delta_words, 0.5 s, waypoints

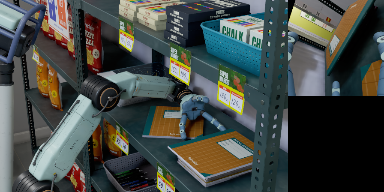R 184 698 1408, 29 8 -95, -2 100 8, 142, tips 0 -82 147, 71 41 147, -71 41 147. Camera 763, -1 39 92, 100 2 0

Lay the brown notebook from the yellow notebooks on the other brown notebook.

R right 21 down 13 near 71 tipaway 0t500500500m500500500
